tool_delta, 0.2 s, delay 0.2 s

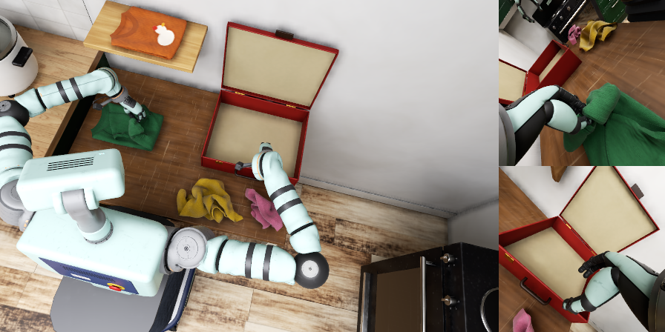R 162 993 440, 0 100 -1, 23 1 97, 52, tips 12 7 105, 18 72 105, 3 72 105. L -299 1137 653, -11 99 2, -97 -11 23, 0, tips 14 -35 103, 19 -48 105, 5 -47 104. Base. Camera 2036, 11 92 38, 99 -12 0

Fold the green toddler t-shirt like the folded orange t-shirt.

R500500500500500500501t500501500i500500500m500500500 L501536510489500500500t503474486i497519490m500508496 B500500500
